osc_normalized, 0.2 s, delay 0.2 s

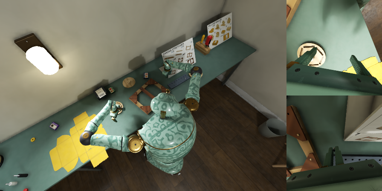R 569 -405 851, 0 0 -100, 24 -97 0, 8. L 450 253 898, -1 -1 -100, -68 73 0, 108. Base. Camera -109 214 1999, 47 -21 -86, -54 -84 -9

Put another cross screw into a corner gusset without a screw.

[0.175, 0.233, 0.000, 0.000, 0.000, 0.000, 1.00, 0.000, 0.000, 0.000, 0.000, 0.000, 0.000, -0.96, 0.000, 0.000, 0.000]
